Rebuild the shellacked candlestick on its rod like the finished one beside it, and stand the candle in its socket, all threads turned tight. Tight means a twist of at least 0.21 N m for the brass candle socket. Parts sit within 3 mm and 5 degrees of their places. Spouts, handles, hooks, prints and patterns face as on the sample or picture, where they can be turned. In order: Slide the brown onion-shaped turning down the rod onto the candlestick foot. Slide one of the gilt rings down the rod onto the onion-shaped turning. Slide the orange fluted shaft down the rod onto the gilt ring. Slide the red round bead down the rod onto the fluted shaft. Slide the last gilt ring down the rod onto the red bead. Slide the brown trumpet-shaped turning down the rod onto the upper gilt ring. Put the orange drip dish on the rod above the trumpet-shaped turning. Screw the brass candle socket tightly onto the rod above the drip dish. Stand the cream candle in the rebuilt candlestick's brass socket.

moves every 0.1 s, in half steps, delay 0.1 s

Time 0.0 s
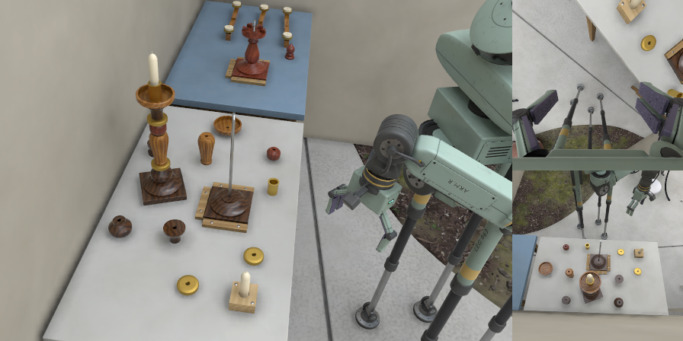C542 R565689423492600500435495576120e650659395

hold
R500494500
R500482500e500482500
R500464500e500464500
R500452500e500452500
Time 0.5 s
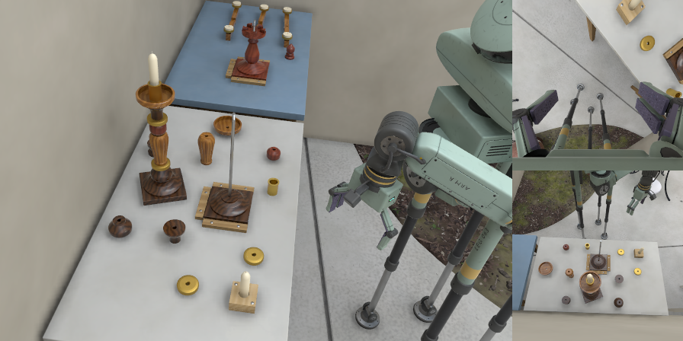C542 R565686423492600500435495576120e650658395

R500448500e498452501
R500452500e498454501
R500460500e500460500
R500474500e502466499
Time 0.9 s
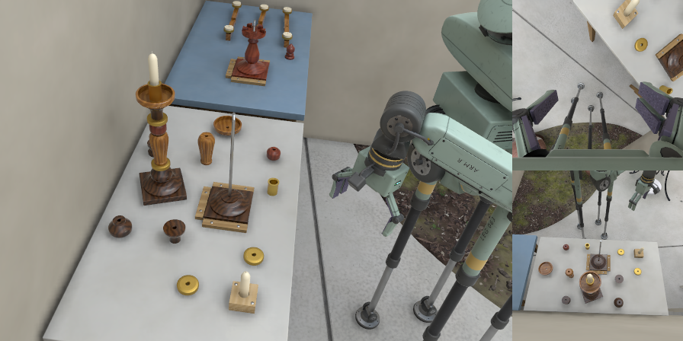C542 R565675423492600500435495576120e649648395

hold
hold
hold
hold
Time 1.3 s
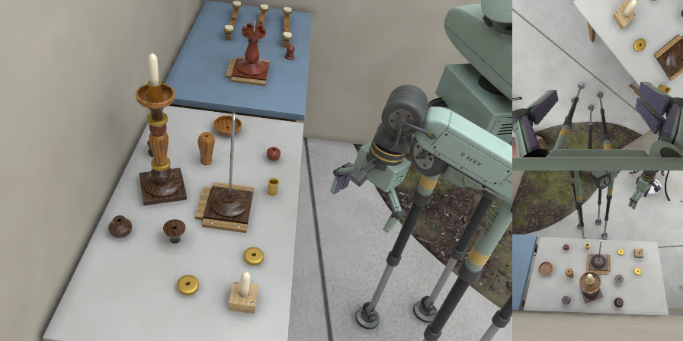C542 R565673423492600500435495576120e650643395

hold
R488502503499500503460
R475508506495502504500
R449518513493502505500
R425524519494502507500
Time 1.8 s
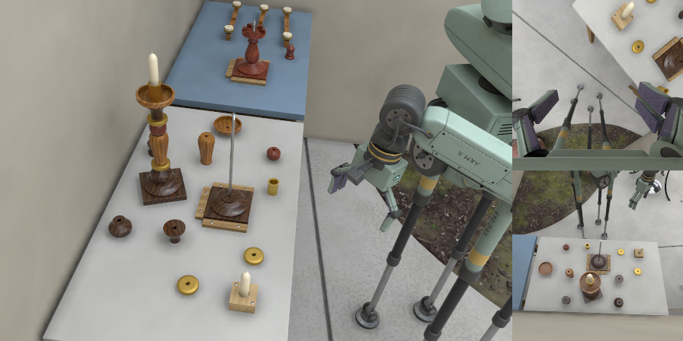C542 R563674423491600499435495576116e648643395

R407530522494502507500
R402530524493502509500
R398530526493504509500
R397530524493504509500e400508490
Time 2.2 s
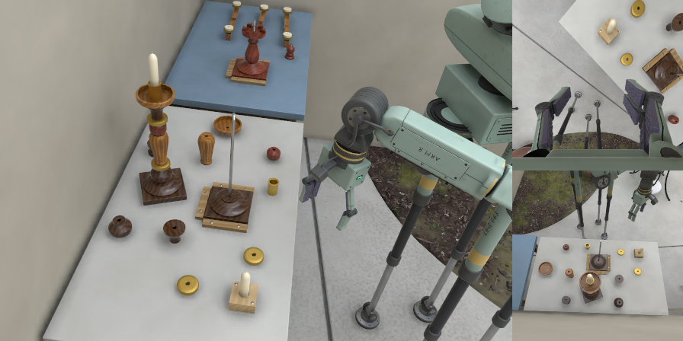C542 R545680428487599495437495577083e632639393

R394530526491502510500e389528489
R392532526492502512500
R394530526494502511500
R394528526494504511500
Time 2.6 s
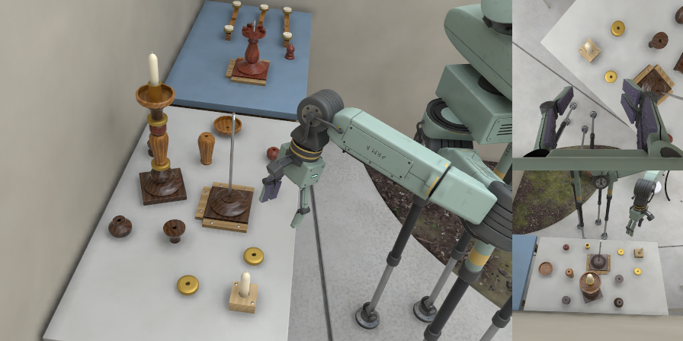C542 R523686433481598490439496579080e611641392

R395528525492504512500
R395528525492504512500
R394528528493502514500
R393530528491502515500
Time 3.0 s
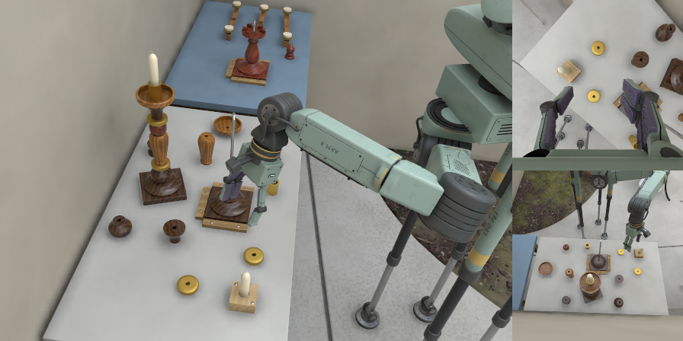C542 R501692438474595486441496581080e592641396

R394530528491504515500
R396528527491504515500
R394530528492504517500
R395532529491504519500
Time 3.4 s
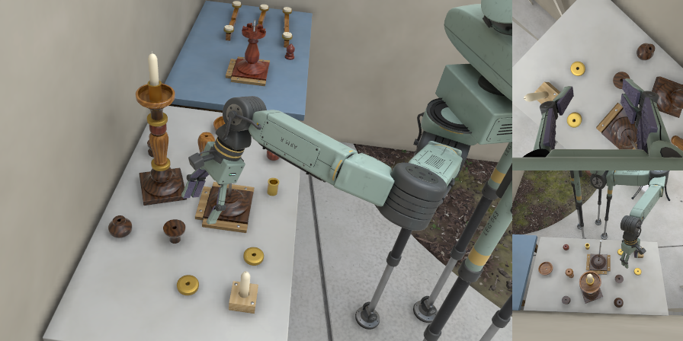C542 R479699444465592481443495582080e574644404

R396532531492504521500
R399534534490506522500
R401538538489506524500
R404544541489506526500
